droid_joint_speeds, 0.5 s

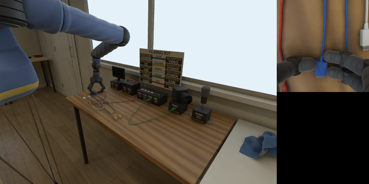R joints 79 13 -106 78 -68 -1 14, 768 57 2, -8 7 -99, -78 62 11, 14, tips 0 -23 156, 15 10 160, -15 18 159. Torso joints 822. Base. Camera -228 -840 540, 84 39 -38, 42 -91 -1

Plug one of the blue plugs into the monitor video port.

[0.00, 0.00, 0.00, 0.00, 0.00, 0.00, 0.00, 1.00, 0.000, 0.038, -0.017, 0.000, -0.020, -0.016, 0.000, -0.031, -0.013, 0.000, 0.000, 0.000, 0.000]
